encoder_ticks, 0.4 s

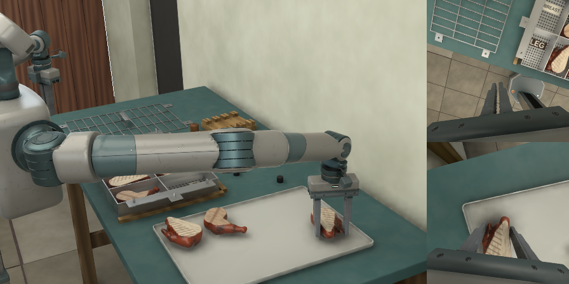R joints 96 42 -119 53 -71 73 128, 739 -488 26, 0 0 -100, -87 50 0, 67. L joints 132 103 -103 135 -76 115 55, 291 511 198, 0 0 -100, 32 -95 0, 7. Torso joints 770. Base. Camera -249 -1512 929, 47 78 -40, 84 -54 -5
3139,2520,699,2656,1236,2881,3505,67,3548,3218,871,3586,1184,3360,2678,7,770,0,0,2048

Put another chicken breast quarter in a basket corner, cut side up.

3163,2526,700,2668,1236,2901,3510,57,3548,3219,872,3586,1184,3360,2677,8,770,0,0,2048
